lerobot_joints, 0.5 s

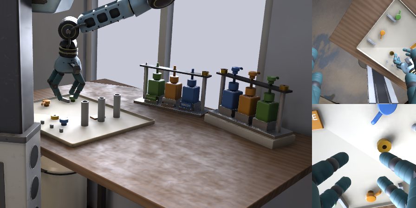R joints 72 31 -118 117 -131 63 154, 316 -63 88, 10 8 -99, -60 80 0, 37, tips 19 -26 131, 19 27 131, -19 26 131, -19 -26 131. L joints 114 38 -95 95 -71 98 -33, 472 145 452, 0 0 -100, 0 -100 0, 112, tips 19 66 131, 19 -66 131, -19 -66 131, -19 66 131. Torso joints 841. Base. Camera -1075 -464 478, 96 7 -28, 9 -99 6
{"right_j1.pos": 71.8, "right_j2.pos": 30.9, "right_j3.pos": -117.8, "right_j4.pos": 117.2, "right_j5.pos": -131.0, "right_j6.pos": 62.8, "right_j7.pos": 153.7, "right_grip.pos": 33, "right_thumb_x.pos": 18.8, "right_thumb_y.pos": -26.5, "right_thumb_z.pos": 130.8, "right_index_x.pos": 18.6, "right_index_y.pos": 27.0, "right_index_z.pos": 131.0, "right_middle_x.pos": -18.6, "right_middle_y.pos": 26.0, "right_middle_z.pos": 130.8, "right_ring_x.pos": -18.6, "right_ring_y.pos": -26.0, "right_ring_z.pos": 130.6, "left_j1.pos": 113.7, "left_j2.pos": 38.1, "left_j3.pos": -95.3, "left_j4.pos": 95.1, "left_j5.pos": -70.7, "left_j6.pos": 97.7, "left_j7.pos": -32.6, "left_grip.pos": 100, "left_thumb_x.pos": 18.6, "left_thumb_y.pos": 66.1, "left_thumb_z.pos": 131.0, "left_index_x.pos": 18.6, "left_index_y.pos": -66.1, "left_index_z.pos": 131.0, "left_middle_x.pos": -18.6, "left_middle_y.pos": -66.1, "left_middle_z.pos": 131.0, "left_ring_x.pos": -18.6, "left_ring_y.pos": 66.1, "left_ring_z.pos": 131.0, "t1.pos": 841.4, "forward.pos": 0.0, "left.pos": 0.0, "turn_left.pos": 0.0}

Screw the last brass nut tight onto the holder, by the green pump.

{"right_j1.pos": 68.9, "right_j2.pos": 22.5, "right_j3.pos": -119.4, "right_j4.pos": 112.2, "right_j5.pos": -133.8, "right_j6.pos": 61.2, "right_j7.pos": 151.0, "right_grip.pos": 34, "right_thumb_x.pos": 18.8, "right_thumb_y.pos": -27.2, "right_thumb_z.pos": 130.6, "right_index_x.pos": 18.6, "right_index_y.pos": 27.0, "right_index_z.pos": 130.8, "right_middle_x.pos": -18.6, "right_middle_y.pos": 26.5, "right_middle_z.pos": 130.7, "right_ring_x.pos": -18.6, "right_ring_y.pos": -26.5, "right_ring_z.pos": 130.6, "left_j1.pos": 113.5, "left_j2.pos": 38.2, "left_j3.pos": -95.3, "left_j4.pos": 95.2, "left_j5.pos": -70.7, "left_j6.pos": 97.6, "left_j7.pos": -32.6, "left_grip.pos": 100, "left_thumb_x.pos": 18.6, "left_thumb_y.pos": 66.1, "left_thumb_z.pos": 131.0, "left_index_x.pos": 18.6, "left_index_y.pos": -66.1, "left_index_z.pos": 131.0, "left_middle_x.pos": -18.6, "left_middle_y.pos": -66.1, "left_middle_z.pos": 131.0, "left_ring_x.pos": -18.6, "left_ring_y.pos": 66.1, "left_ring_z.pos": 131.0, "t1.pos": 842.5, "forward.pos": 0.0, "left.pos": 0.0, "turn_left.pos": 0.0}
